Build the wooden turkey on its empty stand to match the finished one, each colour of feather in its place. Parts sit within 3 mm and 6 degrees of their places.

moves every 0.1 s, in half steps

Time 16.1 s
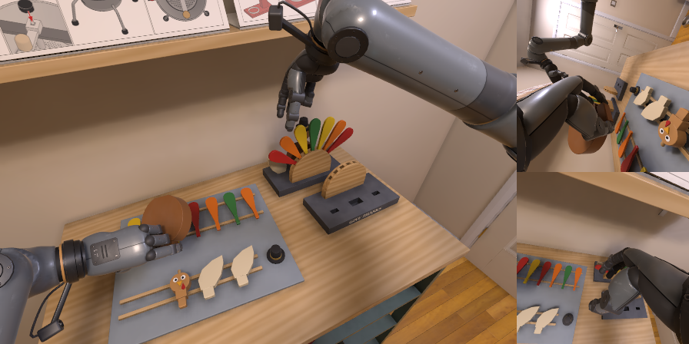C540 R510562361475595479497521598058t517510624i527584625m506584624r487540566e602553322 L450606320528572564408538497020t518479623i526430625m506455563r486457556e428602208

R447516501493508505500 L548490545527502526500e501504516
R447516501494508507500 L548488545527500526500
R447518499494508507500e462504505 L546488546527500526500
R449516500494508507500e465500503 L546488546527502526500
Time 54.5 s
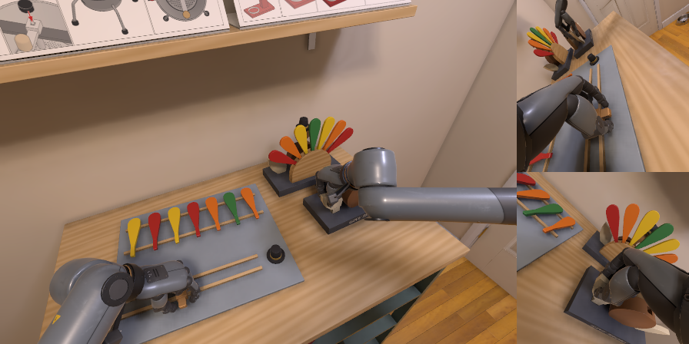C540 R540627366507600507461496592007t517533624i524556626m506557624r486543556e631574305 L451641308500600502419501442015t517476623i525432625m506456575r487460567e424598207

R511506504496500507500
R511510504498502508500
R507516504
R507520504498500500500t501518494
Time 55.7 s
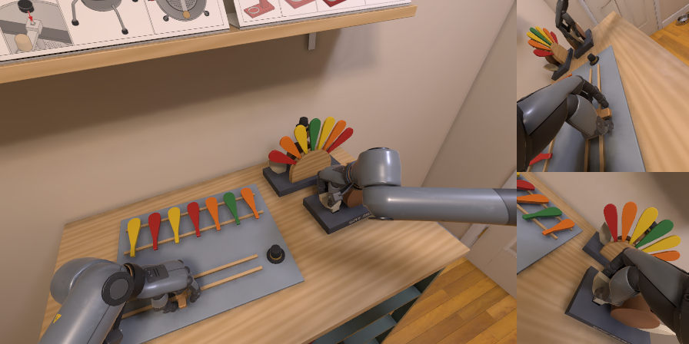C540 R540627366502600506461495592007t516534624i524556626m506558625r486543556e632574304 L451641308500600502419501442015t517476623i525432625m506456575r487460567e424598207

R498492500
R498492500
hold
hold
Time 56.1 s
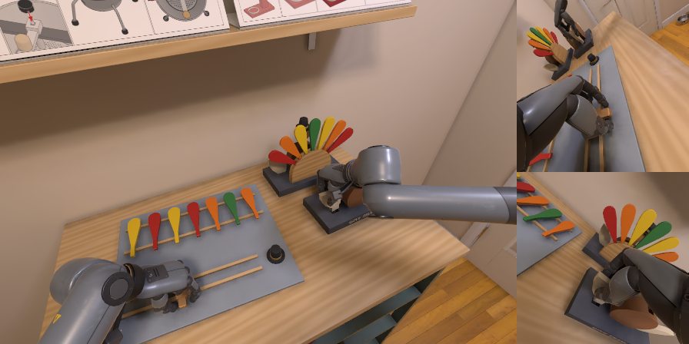C540 R540626366502600506461495592007t516534624i524556626m506558625r486543556e632574304 L451641308500600502419501442015t517476623i525432625m506456575r487460567e424598207

R502500498
R504500499
R506500501499502506500
R506498499498504510500
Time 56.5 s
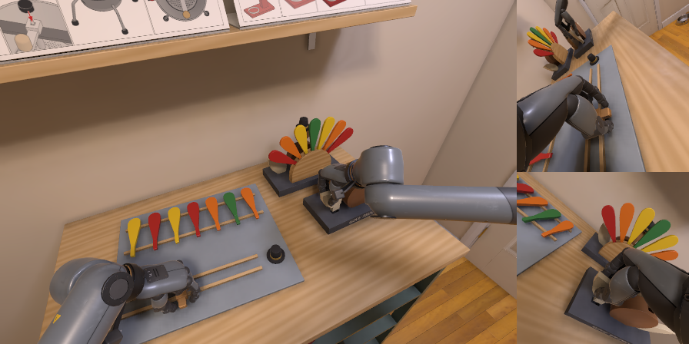C540 R541626366499600505462495592007t516534624i524556626m506558625r486543556e633574303 L451641308500600502419501442015t517476623i525432625m506456575r487460567e424598207

R508498500498504512500
R508500500498502512500
R506504499
R502508500500502502500
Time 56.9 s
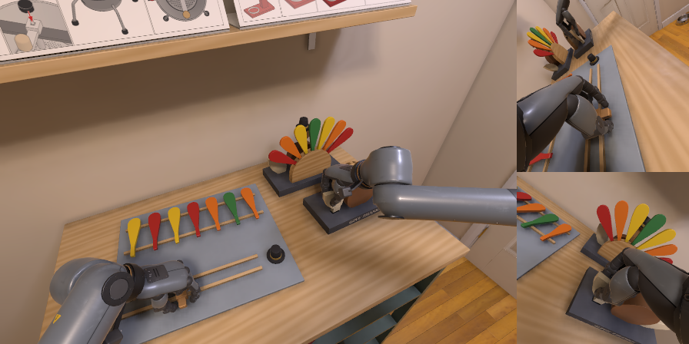C540 R542626366493600504464494593007t516534624i524556626m506558625r486543556e636573301 L451641308500600502419501442015t517476623i525432625m506456575r487460567e424598207

R500510500
R498510500500500500500
R500510500
R502512500
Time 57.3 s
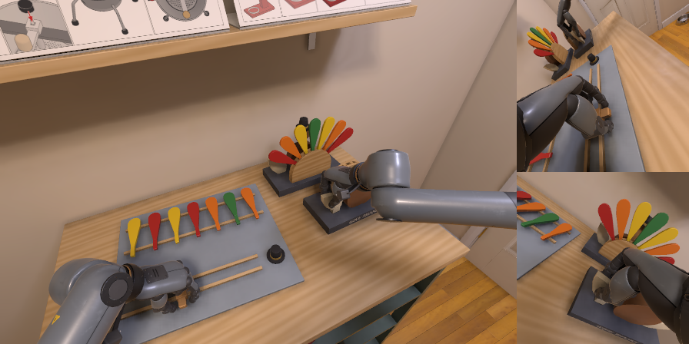C540 R541628366493600504464493593007t516534624i524556626m506558624r486543556e636574301 L450641308500600502419501442015t517476623i525432625m506456575r487460567e424598207

R504516501
R505518503
R502502502500500500500
Rt503518494m500493497
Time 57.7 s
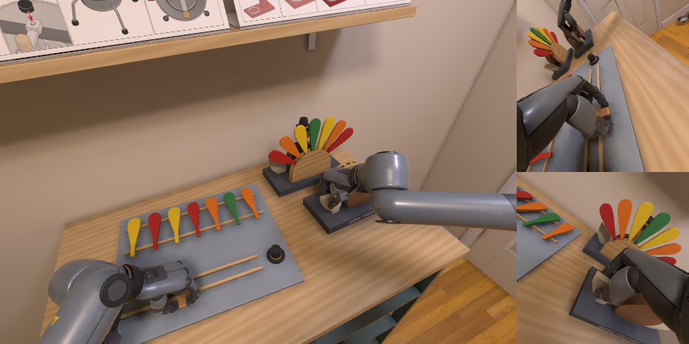C540 R541628366492600505464493593007t516534624i524556626m506558625r486543556e635575301 L450641308500600502419501442015t517476623i525432625m506456575r487460567e424598207

hold
hold
hold
hold
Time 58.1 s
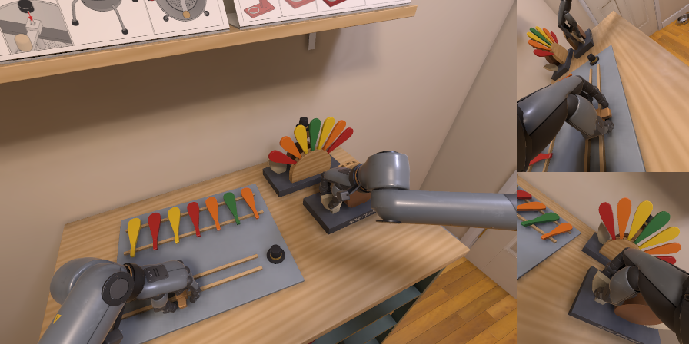C540 R541628366492600504464493593007t516534624i524556626m506558625r486543556e635575301 L451641308500600502419501442015t517476623i525432625m506456575r487460567e424598207

hold
R502498500497498504500 L500500500
R504496501494496509500
R504498503496498509500
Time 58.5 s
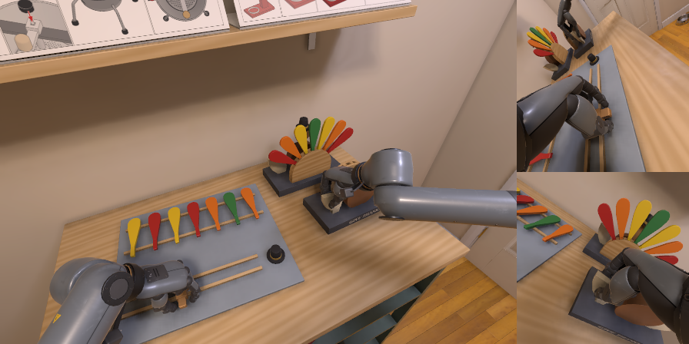C540 R541628366488599502463494593007t516534624i524556626m506558625r486543556e636574300 L451641308500600502419501442015t517476623i525432625m506456575r487460567e424598207

R504504501
R502508500
R500508500
R500508500
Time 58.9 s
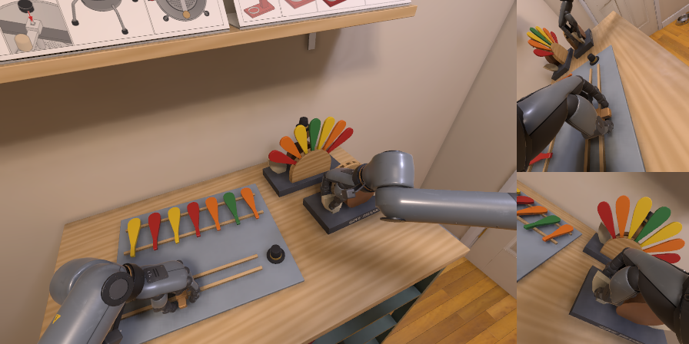C540 R542630366487599502463494593007t516534624i524556626m506558625r486543556e637575299 L451641308500600502419501442015t517476623i525432625m506456575r487460567e424598207

R500508500
R500510500
R500508500
R500508500
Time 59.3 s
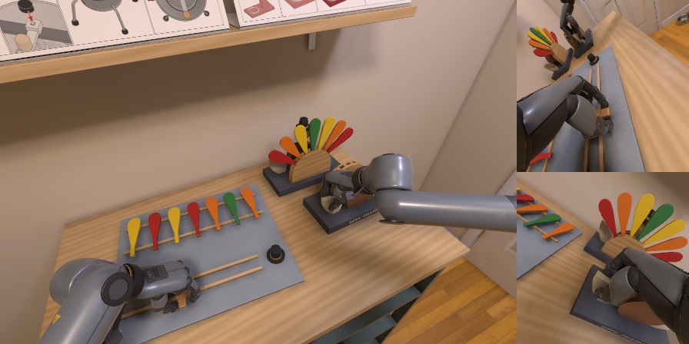C540 R542631366487599502463494593007t516533624i524556626m506558625r486543556e637576299 L451641308500600502419501442015t517476623i525432625m506456575r487460567e424598207

R500506500
R500504500
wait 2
R500502500500500502500
R504502503497500505500
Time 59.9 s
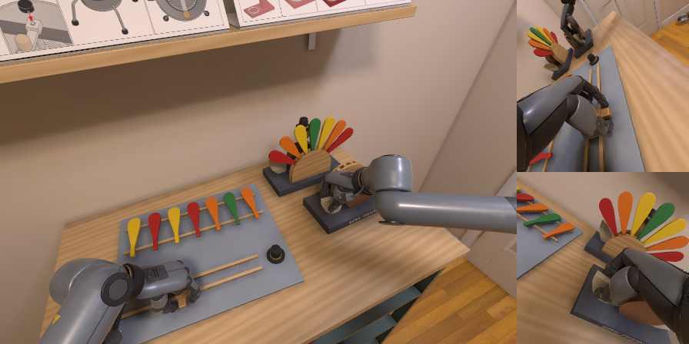C540 R542632366487599502463494593007t516534624i524556626m506558625r486543556e637576299 L451641308500600502419501442015t517476623i525432625m506456575r487460567e424598207

R505500503496500509500
R505502503496500507500
R502504500
R502506500
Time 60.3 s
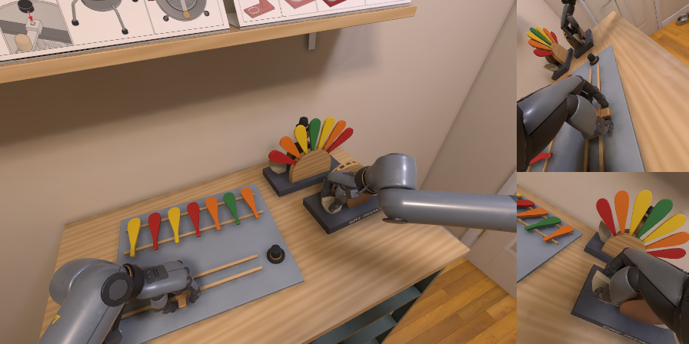C540 R542632366482598499463494593007t517534624i524556626m506557625r486543556e638575298 L451641308500600502419501442015t517476623i525432625m506456575r487460567e424598207

hold
hold
Rt503513496i499491497m500495498 L502500502t500497500i500505499
R502504500t501504499i500497499m500499499 L504500503t500495500i499507499
Rt500499500i500501500m500501500
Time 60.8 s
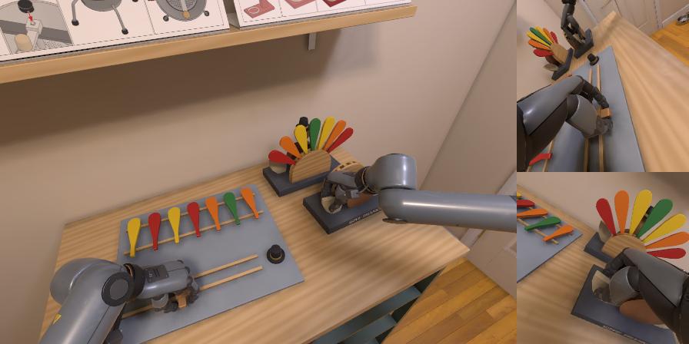C540 R542632366482598499463494593008t517533624i524557626m506558625r486543556e638575298 L451641308500600502419501442009t517472623i525437625m506456575r487460567e424598207

Rt500499500i500501500m500501500 Lt500496500i500504500
Rt500498500i500502500m500502500 Lt500497500i500503500
Rt500498500i500502500m500503500 Lt500497500i500503500
Rt500494500i501509500m500506500r500499502 Lt500496500i500504500
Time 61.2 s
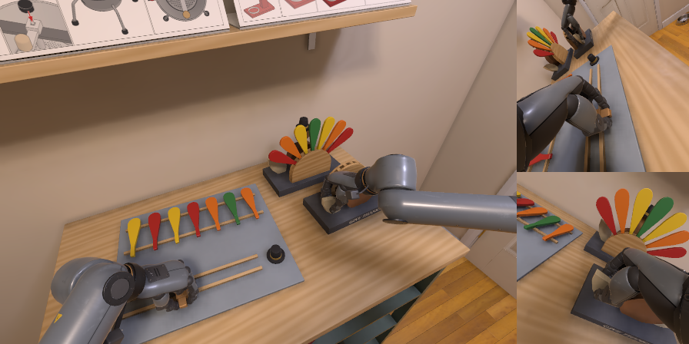C540 R542632367482598499463494593013t517530624i525559626m506561625r486543556e638576298 L451641308500600502419501442005t517469624i525440625m506456575r487460567e424598207

Rt500490499i501514499m500511500r500498506 Lt500498499i500502499r500500499
Rt500487499i501515499m500515500r500497506 Lt501492498i500507497m500500497r500500497
Rt500488500i501514499m500514500r500498506 Lt502487496i499513495
Rr500499505 Lt502485496i499514495m500500497r500500497
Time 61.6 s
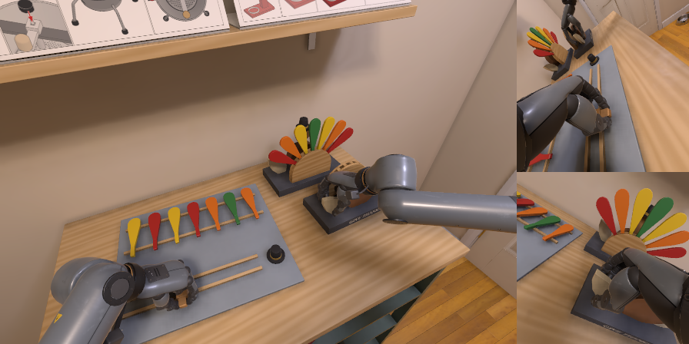C540 R542632367482598499463494593043t517517624i526576625m506577625r487540563e638576298 L451641308500600502419501442002t516468623i525442624m506456573r487460565e424598207

Rt500497500i500504500r500500504 Lm500500497r500500497
Rm500501500 Li499514495m500500497r500500497
Lm500500497r500500497
Lm500500497r500500497
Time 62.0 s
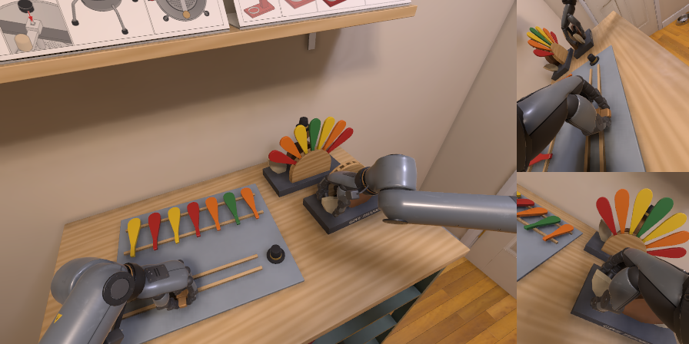C540 R542632367482598499463494593047t517516624i526579625m506579625r487540566e638576298 L451641308500600502419501442002t516467623i525442625m506456569r487460561e424598207

L500500498
Lt504486495m500500497r500499497
hold
Lm500500497
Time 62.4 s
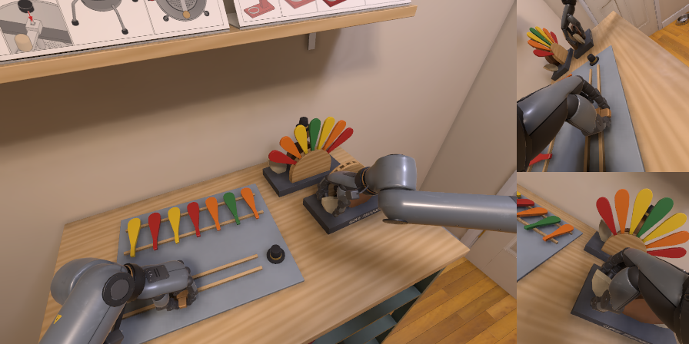C540 R542632367482598499463494593047t517516624i526579625m506579625r487540566e638576298 L451641308500600502419501442002t516467623i525442625m506456566r487459558e424598207

Lr500499499
R500488500 L500488500502502500500
R502468500 L500466498507504504500t504486496i499514494m500499498r500499499
R504444499 L510444502513508505500
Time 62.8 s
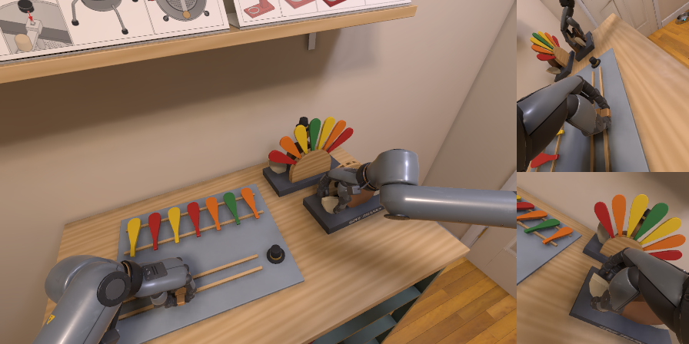C540 R543628367482598499464494593047t517516624i526579625m506579625r487540566e638574298 L451636308498600506417502444002t516467623i524442624m506455564r486458557e424597206

R502420498498500500500 L524426511521514508500
R494414501490504500500 L546430526526518511500
R483426505479512502500e482462529 L567452540528518512500
R478442508473516505500e473478531 L579468551531518510500
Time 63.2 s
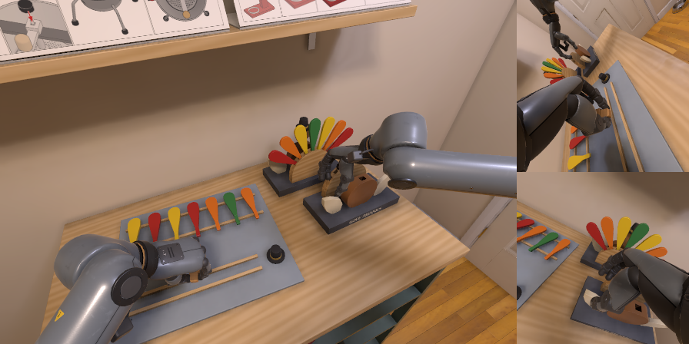C540 R540611367481598490469503595047t517516624i526579625m506579625r487540566e638566301 L462623315492596526411504455003t516468623i524442624m506455563r486458557e423596209

R476454507469516504500e467486534 L585472554531520510500
R474460505469516504500 L585472552530520512500
R476460505471516504500 L586472550530518512500
R476460505471516504500 L586472550531518510500
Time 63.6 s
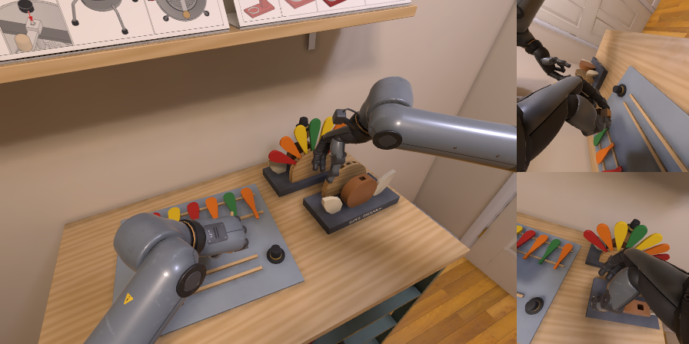C540 R535602368475592471481525595047t517516624i526579625m506579625r487540566e630563308 L481617327489587548405505470003t516468623i524442624m506455563r486458557e427600221

R477462503471516504500 L585474552531520510500
R476462505471516504500 L583476554531520510500
R476462505471516504500 L581476551529518510500
R479464504473514503500 L582474549529518510500e539512557
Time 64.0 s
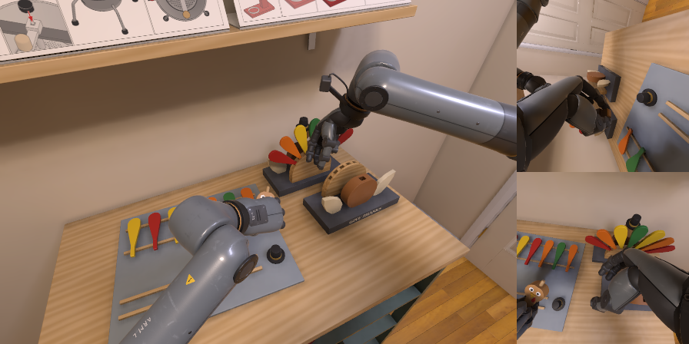C540 R529593368468583454491545589047t517516624i526579625m506579625r487540566e621562314 L499611340491574567401502485003t516468623i524442624m506455563r486458557e433603234

R481470502477512501500 L583474552530520512500e541510557
R487478502483508503500 L576478546529518510500
R491486502489506502500 L561482539523514509500
R494490501494504501500 L545486530517510506500
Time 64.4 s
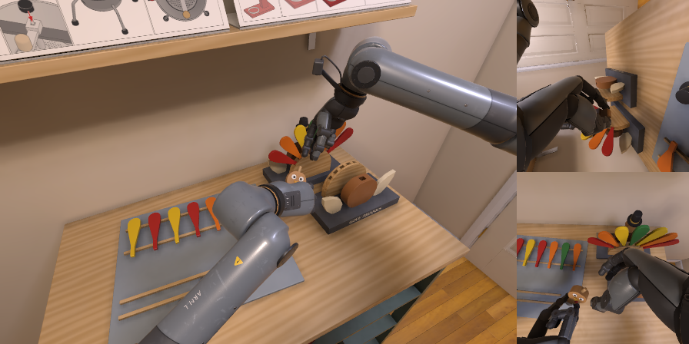C540 R527589368464577447495555583047t517516624i526579625m506579625r487540566e616560317 L515605350495559580400496496002t516468623i524442624m506455563r486458557e441604246

L533490519513508505500
R498496500498502500500 L520494512508506502500
L511496506504504501500t505485496
hold
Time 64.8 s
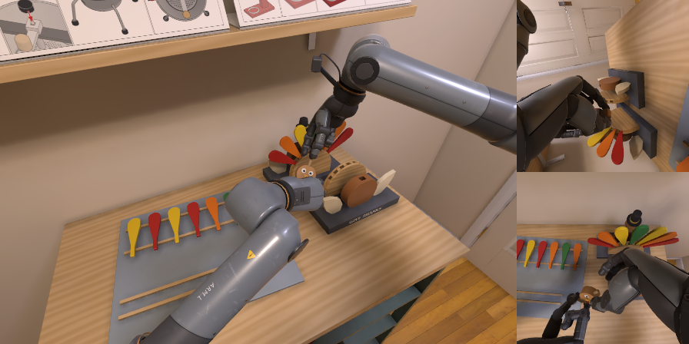C540 R526588368463576446497557582047t517516624i526579625m506579625r487540566e615560318 L519604352497555584400494500003t516468623i524442624m506455563r486458557e443603250

hold
L500500500
hold
hold
R498514487502498511500t500505500i499495500m500495500
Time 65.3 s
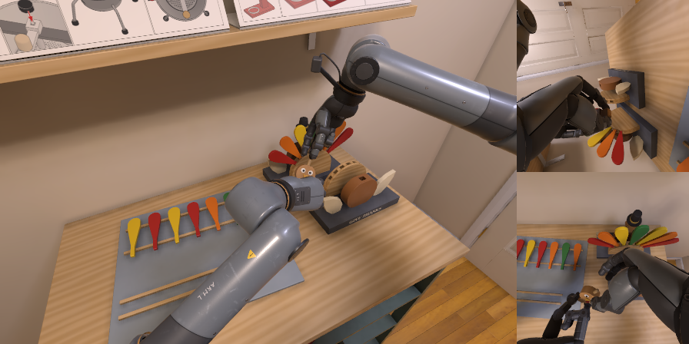C540 R526588368463576446496556582047t517516624i526579625m506579625r487540566e615560318 L519604352497555584400494500003t517468623i525442624m506455563r486458557e443603250

R497526475502498519500
R495530473501500515500t500505500i499494500m500495500
R489526475t500504500i499494500m500495500
R487518483t500504500i499494500m500495500
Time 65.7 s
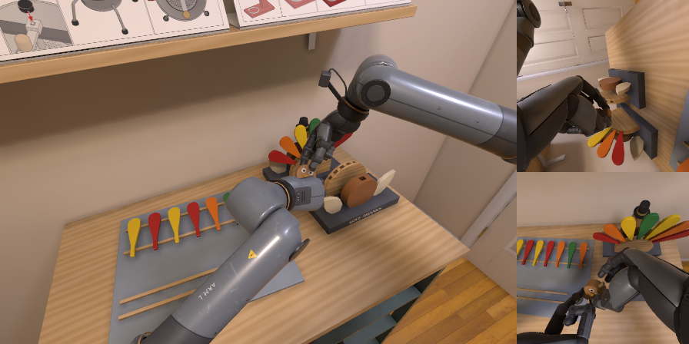C540 R525594363456573447491555583035t517521624i526572625m506573625r487540566e621564314 L519604352497555584400494500003t517468623i525442624m506455563r486458557e443603250

R491512492t500504500i499494500m500495500
Rt500504500i499494500m500495500
Rt500504500i499494500m500495500
Rt500504500i499494500m500495500
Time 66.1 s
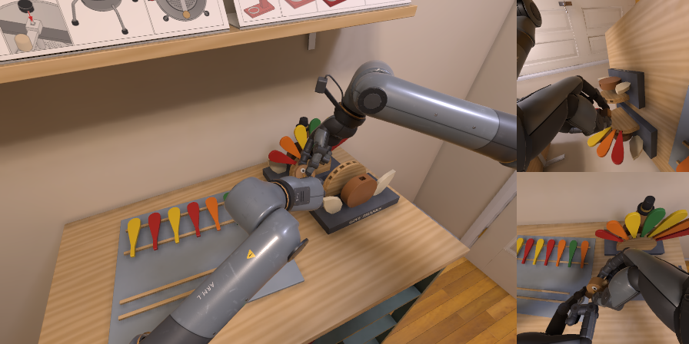C540 R524596362457573447491555583024t517525624i525564625m506567625r487540566e621565314 L519604352497555584400494500003t517468623i525442624m506455563r486458557e443603250

Rt500504500i499493500m500495500
R498500500t500504500i499493500m500495500
Rt500500499i500498499m500495500
Rm500495500
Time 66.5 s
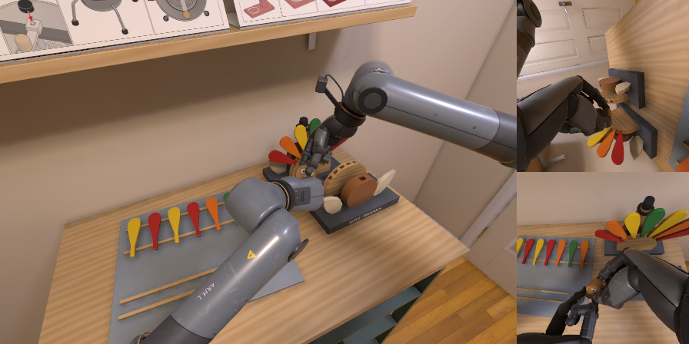C540 R524596362457573447491555583017t517527624i525560626m506561625r487540566e620565314 L519604352497555584400494500003t517468623i525442624m506455563r486458557e443603250

R500500498m500495500
Rt500504499i500496499m500499499
Rt501511498i499494499m500498498r500500498
Rt501517497i499491498m500495497r500500497 Lt503489497i499511496
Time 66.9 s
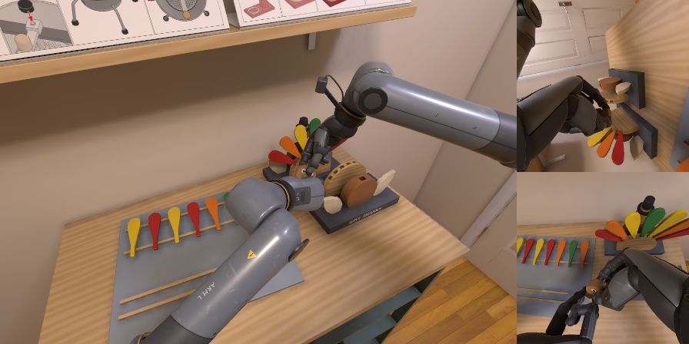C540 R524596362457573447491555583016t517527623i525559625m506559625r487540566e620565314 L519604352497555584400494500003t517468623i525442624m506455563r486458557e443603250

R500498500t502517496i499491497m500493497 Lt501496499i500504499
Ri499490497r500500497 L500498500t500501500i500499500
Rr500500497 Lt500502500i500499500
Lt500502500i500499500
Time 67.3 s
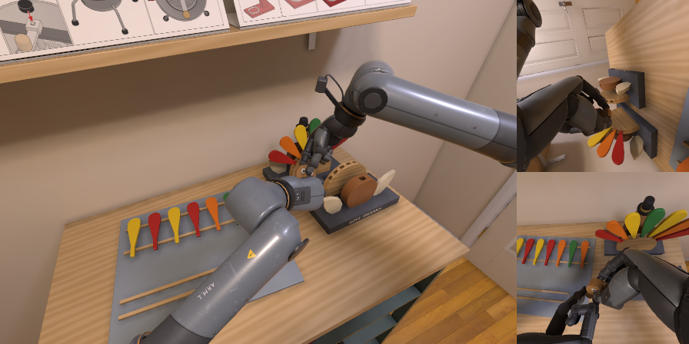C540 R524595362457573447491555583014t516528623i525559625m506559625r487540562e620565314 L519604352497555584400494500005t516469623i525440625m506455563r486458557e443603250

Rr500500497 Lt500502500i500498500
L498500498t500505500i500494500m500500502r500501502
L497504485498496498500t500507500i501490500m500501506r500501505
Rr500501498 L493508474495492495500i501492500m500500507r500501505
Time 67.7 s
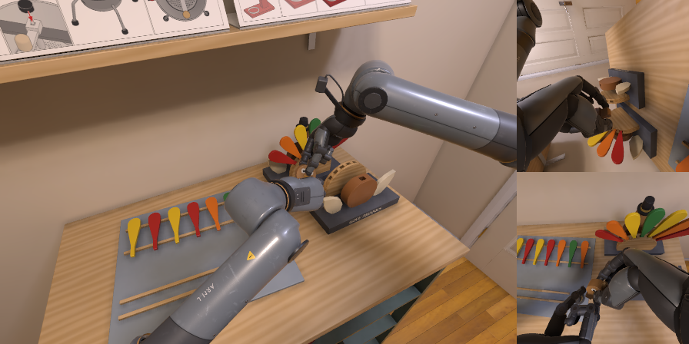C540 R524595362457573447491555583014t516528623i525559625m506559625r487540559e620565314 L518604351496555583400495499012t516474623i525434625m506455565r487458558e443604248

R508498502504498499500 L470516469487486491500m500500506r500501506
R518498504509494496500 L442522474482482490500i500499500m500500506r500501505
R533496511518490493500r500501499 L422524494482480488500m500501505r500501504
R546496515524486491500 L411524515484482489500r500500503e481498474
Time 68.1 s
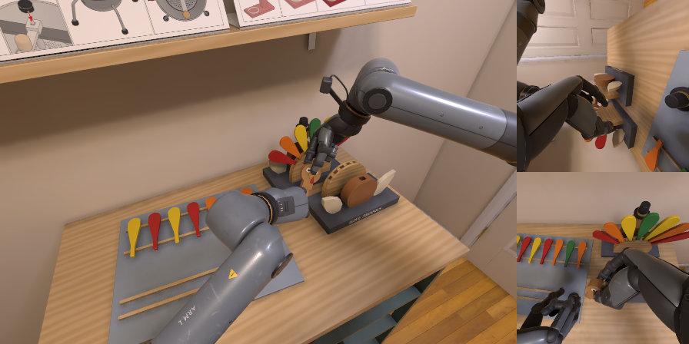C540 R528595363461578451489549586014t516528623i525559625m506559625r487541558e623564313 L507609347491564576401502487017t516477623i526430625m506456573r487460565e440606241

R552494517527484489500 L407524524486482491500
R554494517525484489500r500501499 L409522524486482491500r500500501
R552494517524484491500 L409520524486484491500
R552496517526482491500 L407522524486484491500
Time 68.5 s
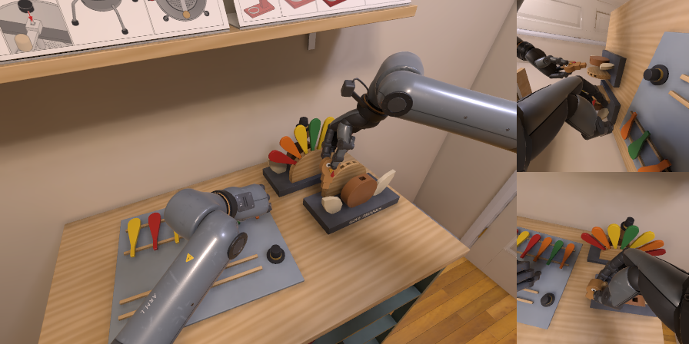C540 R540594368473589463481533593014t516528623i525559625m506559625r486543557e630561309 L487614352487573567404507474017t516477623i526430625m506456575r487460567e435603237

R552496517527484489500 L407522524486482489500
R552494515527484489500 L407522526486482489500
R552494515527484489500 L407522526486484491500
R554496517527484489500e535472466 L407524524484484491500
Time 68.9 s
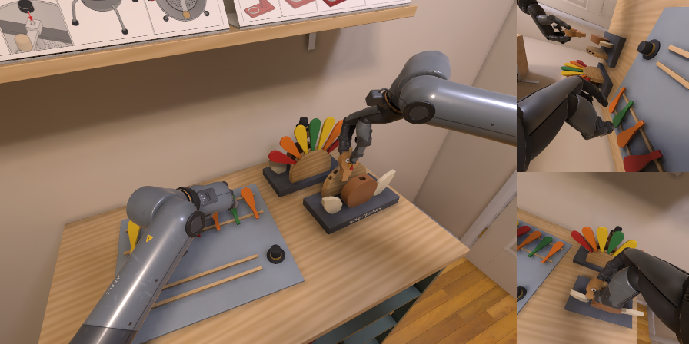C540 R552594372484597480471515594014t516528623i525559625m506559625r486543556e638557302 L467619357485581556409511461017t516477623i526430625m506456575r487460567e432599238

R554498517527484489500 L412528523484482491500
R550500514524484491500 L418534522484480491500
R542506513520486492500 L444542515486482491500
R534512511516490493500 L474550507487486491500
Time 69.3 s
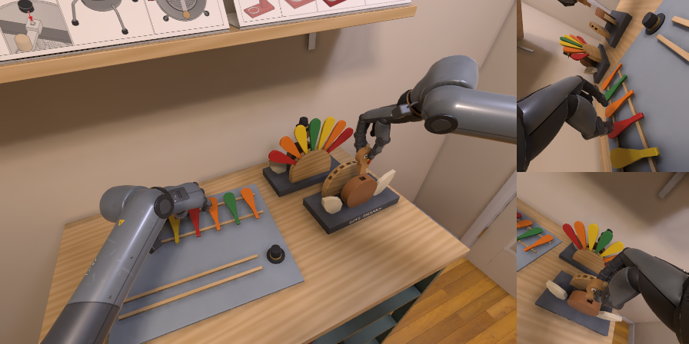C540 R563594376492600496460500592014t516528623i525559625m506559625r486543556e644552295 L450627361485589544416512447017t516477623i526430625m506456575r487460567e431597242

R519520506509494496500 L493542503491490494500
R508524502504498499500 L500532502495492497500
R500518500 L500520500496494497500
R500510500 L500510500
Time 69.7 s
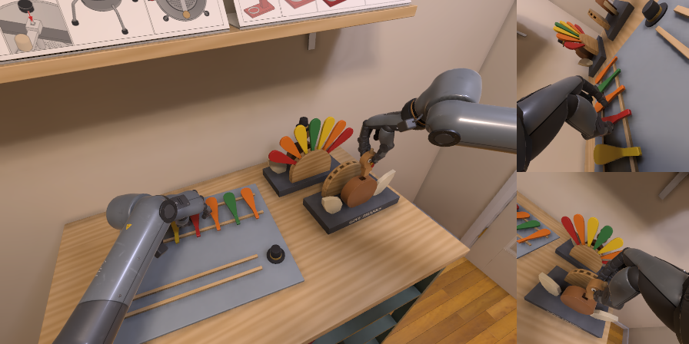C540 R565598377494600501458497591014t516528623i525559625m506559625r486543556e646552293 L449635361486592538420512442017t516477623i526430625m506456575r487460567e433599243

hold
hold
hold
R498500500498500502500 L500502500t501499500i500501500
R498502502495500503500 L498506502t501495499i500505499m500500499r500500499
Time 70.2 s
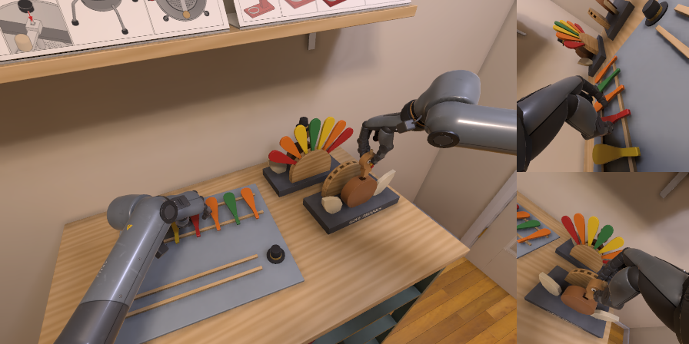C540 R565599377494600500458497591014t516528623i525559625m506559625r486543556e646552293 L449635361486591538420512441017t517477623i526430625m506456575r487460567e433599243

R499504504493498503500 L495510503t500498500i500503500m500500501r500500499
R499504504493498503500 L493510503500502500500t500496499i500504499m500499500
R499506504493498503500 L495510503t500501501i500500501m500500501r500500501
R500506502495500503500 L497508504t500497500i500503500m500500499r500500501
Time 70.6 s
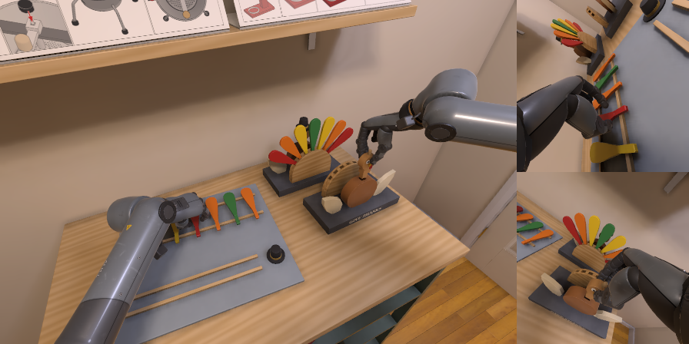C540 R565600378491600495457501590014t516528623i525559625m506559625r486543556e645554295 L448638362487592538419512442012t517474623i525434624m506456575r487460566e434599244

R500508500 L498510502t500501501i500499501m500500501
R500508500500500500500 L498510500i500499500m500500501
R500510500 L500510498m500500501
R500510500 L500510500
